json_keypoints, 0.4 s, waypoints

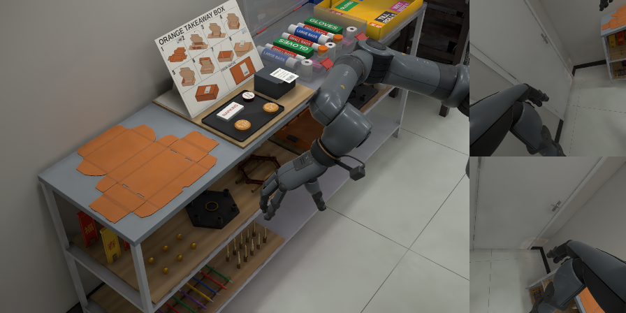R 604 43 1132, 0 0 -100, 100 0 0, 96, tips 17 -13 122, 29 106 123, 6 107 125, -18 107 121. L 407 450 1116, 0 0 -100, -100 0 0, 96, tips 17 13 122, 29 -106 123, 6 -107 125, -18 -107 121. Base. Camera 809 879 2002, -7 -76 -65, -99 11 -2
{"right": {"points": [604.1, 43.4, 1251.7, 546.1, 43.2, 1131.7, 662.1, 43.2, 1131.7], "thumb": [16.8, -12.7, 121.9], "index": [29.1, 106.0, 123.5], "middle": [5.6, 107.0, 124.6], "ring": [-18.0, 106.8, 121.1]}, "left": {"points": [406.7, 450.0, 1235.7, 348.8, 449.8, 1115.6, 464.8, 449.9, 1115.7], "thumb": [16.9, 12.6, 122.0], "index": [29.1, -106.0, 123.5], "middle": [5.6, -106.9, 124.6], "ring": [-18.0, -107.0, 121.0]}, "base": [0.0, 0.0, 0.000]}

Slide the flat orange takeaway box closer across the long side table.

{"right": {"points": [604.8, 42.9, 1251.4, 546.8, 42.8, 1131.4, 662.8, 42.9, 1131.4]}, "left": {"points": [407.5, 449.4, 1235.9, 349.5, 449.4, 1116.0, 465.5, 449.3, 1115.9]}, "base": [42.7, -0.1, -0.002]}
